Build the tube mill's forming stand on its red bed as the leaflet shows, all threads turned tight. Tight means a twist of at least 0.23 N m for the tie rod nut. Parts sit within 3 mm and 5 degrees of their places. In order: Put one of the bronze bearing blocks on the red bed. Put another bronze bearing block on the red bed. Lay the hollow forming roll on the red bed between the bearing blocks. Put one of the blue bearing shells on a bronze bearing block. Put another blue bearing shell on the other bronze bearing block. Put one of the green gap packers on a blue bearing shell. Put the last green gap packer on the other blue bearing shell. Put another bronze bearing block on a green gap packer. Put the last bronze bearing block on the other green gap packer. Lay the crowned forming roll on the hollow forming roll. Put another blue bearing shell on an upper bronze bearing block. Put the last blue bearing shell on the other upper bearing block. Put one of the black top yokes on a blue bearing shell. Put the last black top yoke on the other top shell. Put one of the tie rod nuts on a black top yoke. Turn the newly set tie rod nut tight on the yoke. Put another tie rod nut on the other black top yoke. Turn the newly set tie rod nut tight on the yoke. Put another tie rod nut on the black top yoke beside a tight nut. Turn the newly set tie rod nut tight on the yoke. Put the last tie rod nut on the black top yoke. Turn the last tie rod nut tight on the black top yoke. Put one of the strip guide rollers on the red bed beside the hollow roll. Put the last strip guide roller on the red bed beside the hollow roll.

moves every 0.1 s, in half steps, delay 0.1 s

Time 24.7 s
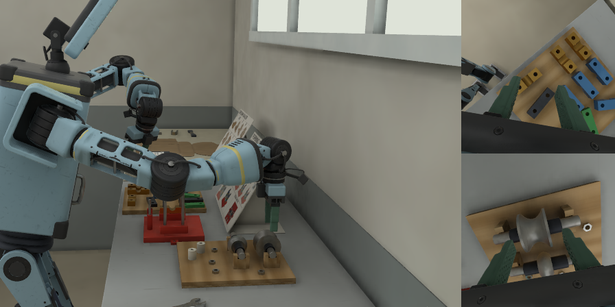C512 R531634622500600500513500401066e463591588 L412618743470589533574499568042e396541788

L490584479505558503500e561544459
L493582478503556502500
L494580479504552501500
L497566486503534499500
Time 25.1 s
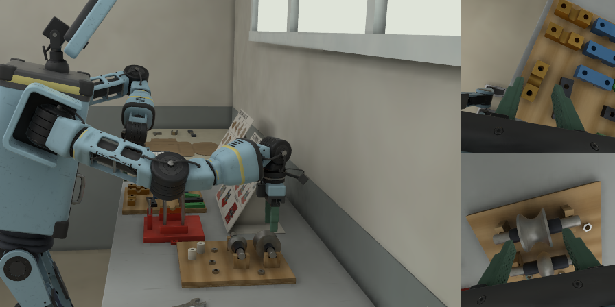C512 R531634622500600500513500401066e463591589 L410637738485587546596500529040e409551779

L497552493500518500500
L498530499
hold
hold
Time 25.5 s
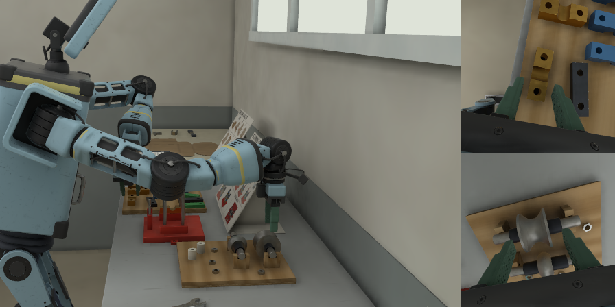C512 R531634622500600500513500401066e463591589 L409648736494587549599500512040e415559774

hold
L504516501
L506532502503498499500
L503538502
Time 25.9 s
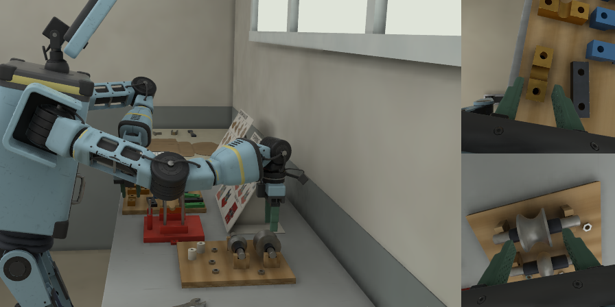C512 R531634622500600500513500401066e463591589 L410651737494587549599500513040e415560774

L502534501500500500500
L500520500
hold
hold
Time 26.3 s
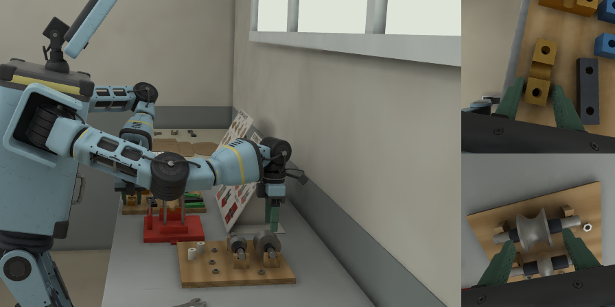C512 R531634622500600500513500401066e463591589 L410656737493586550599500513040e416565772

L498500499500500500476
hold
hold
hold
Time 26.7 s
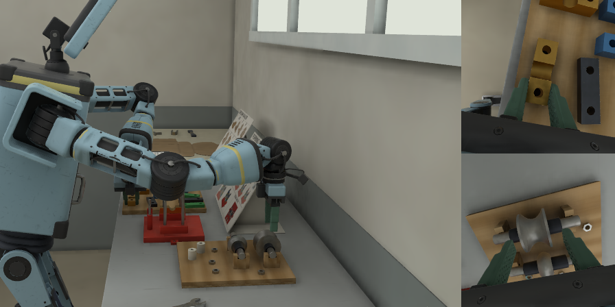C512 R531634622500600500513500401066e463591589 L410656737493586550599500513028e416565772

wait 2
L501472498500498500500
L505446489500494500500
L518432462500478500500
L529430431500460500500
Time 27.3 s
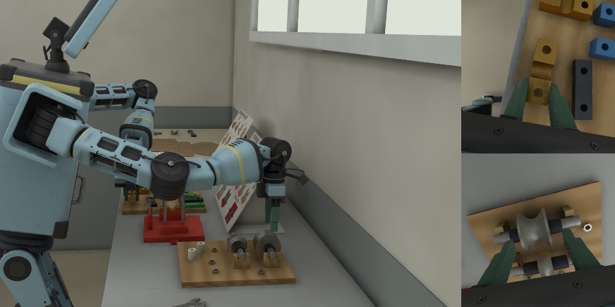C512 R531634622500600500513500401066e463591589 L411651736493587549599500515028e416561773

L540438411500450500500
L544448402500446500500e538486436
L546452398500444500500e534488434
L546452398500442500500e528492437
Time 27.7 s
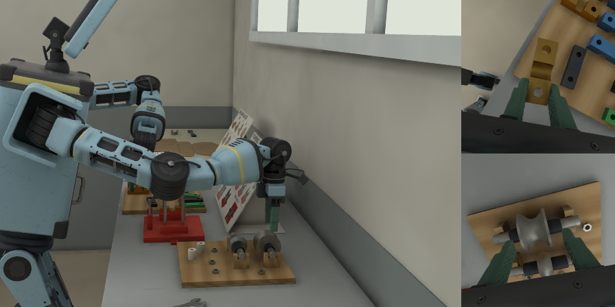C512 R531634622500600500513500401066e463591588 L419637718476587544587500549028e422557762

L547450399500442500500e525492437
L551452402499444502500e522494438
L557452403498442499500e518494440
L564452408498442499500e515492441
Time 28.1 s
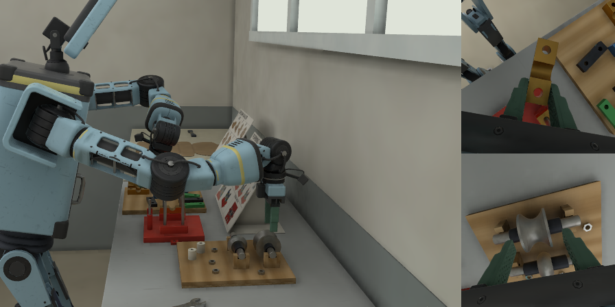C512 R531634622500600500513500401066e463591589 L429627696459586529558500581028e428555748

L571454415500442500500
L578454422500444500500
L586454435500446500500
L586464449500450500500
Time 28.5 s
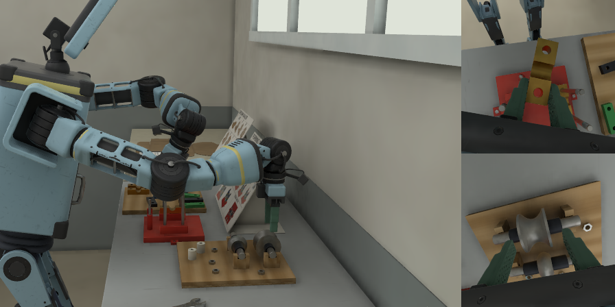C512 R531634622500600500513500401066e463591588 L445616676451586509518500598028e431554735

L571486465501462498500
L549510477501474498500
L527528489500486500500
L511534498
